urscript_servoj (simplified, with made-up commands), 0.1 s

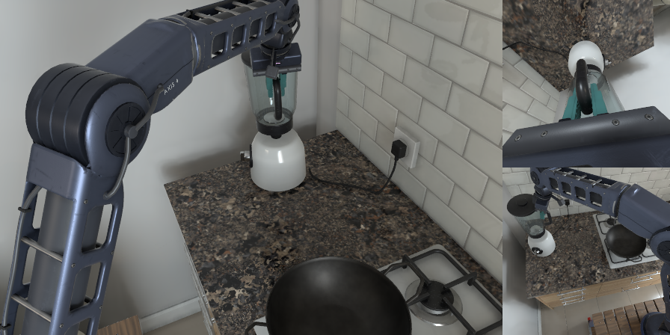R joints -33 28 7 72 5 68 -36, 789 452 1247, 7 24 -97, -96 29 0, 18. Camera 419 -408 1773, 24 74 -63, 92 -38 -8
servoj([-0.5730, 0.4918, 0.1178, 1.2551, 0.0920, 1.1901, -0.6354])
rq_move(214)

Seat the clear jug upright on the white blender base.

servoj([-0.5706, 0.4980, 0.1209, 1.2542, 0.1021, 1.1695, -0.6310])
rq_move(255)
